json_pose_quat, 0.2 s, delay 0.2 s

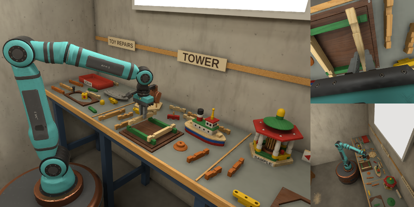R 530 -79 82, 0 0 -100, -41 91 0, 15. Base. Camera 155 -1129 636, 36 85 -40, 93 -38 4
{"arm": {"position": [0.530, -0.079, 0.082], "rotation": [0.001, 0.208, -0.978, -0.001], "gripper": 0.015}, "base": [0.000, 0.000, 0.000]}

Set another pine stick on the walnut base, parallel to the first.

{"arm": {"position": [0.528, -0.078, 0.075], "gripper": 0.000}}
